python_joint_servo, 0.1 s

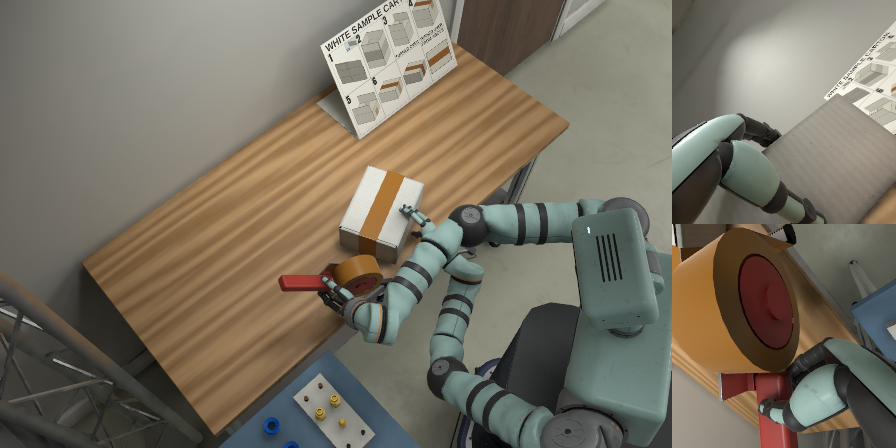R joints 104 8 -74 62 74 -115 -41, 650 55 189, 91 -42 0, 3 8 -100, 16, tips 16 25 104, 14 56 106, 3 51 105. L joints 72 -2 -82 71 -27 -80 129, 534 -233 65, 81 -38 -45, -40 19 -89, 78, tips 13 6 105, 18 -85 105, 4 -85 105. Torso joints 164. Base. Camera 387 535 1419, 21 -45 -87, -93 -36 -4
right.servo_j([1.821, 0.134, -1.288, 1.075, 1.286, -2.014, -0.711])
right.gripper.move(0.016)
right.move_thumb(0.016, 0.025, 0.104)
right.move_index(0.014, 0.056, 0.106)
right.move_middle(0.003, 0.051, 0.105)
left.servo_j([1.264, -0.029, -1.438, 1.234, -0.463, -1.393, 2.253])
left.gripper.move(0.078)
left.move_thumb(0.013, 0.006, 0.105)
left.move_index(0.018, -0.085, 0.105)
left.move_middle(0.004, -0.085, 0.105)
torso.move(0.164)
base.move(0.000, 0.000, 0.000)

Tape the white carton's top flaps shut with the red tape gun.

right.servo_j([1.833, 0.178, -1.234, 1.109, 1.290, -1.964, -0.704])
right.gripper.move(0.001)
right.move_thumb(0.007, 0.049, 0.094)
right.move_index(0.017, 0.031, 0.095)
right.move_middle(0.003, 0.046, 0.102)
left.servo_j([1.259, -0.030, -1.439, 1.225, -0.453, -1.385, 2.254])
left.gripper.move(0.063)
left.move_thumb(0.013, 0.006, 0.104)
left.move_index(0.016, -0.068, 0.107)
left.move_middle(0.003, -0.070, 0.105)
